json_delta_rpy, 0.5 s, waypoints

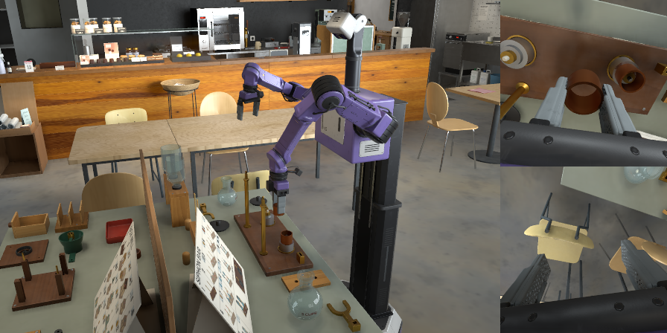R 360 -422 390, 7 -13 -99, 89 45 0, 94. L 408 119 156, 0 1 -100, 2 100 1, 43. Base. Camera 959 1553 917, -27 -89 -36, -95 30 -2

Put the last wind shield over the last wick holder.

{"right": {"position": {"x": -0.2, "y": 0.1, "z": -0.4}, "rotation": {"roll": 0.1, "pitch": 0.0, "yaw": 0.0}}, "left": {"position": {"x": -0.7, "y": -129.3, "z": -31.7}, "rotation": {"roll": -0.4, "pitch": 0.3, "yaw": -0.1}, "grip": 0.35}}
